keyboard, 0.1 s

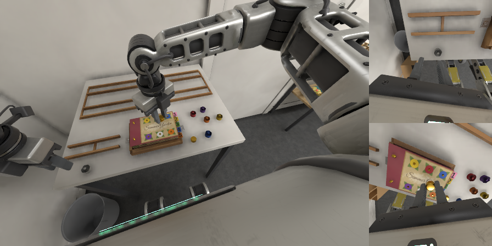R -82 337 261, 1 100 0, 65 0 76, 22. L -345 344 98, 0 100 0, 100 0 1, 34. Base. Head -17 55. Camera 1207, 0 82 57, 100 0 0

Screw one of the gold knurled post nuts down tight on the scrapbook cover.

R> a21 r3 q5 x22
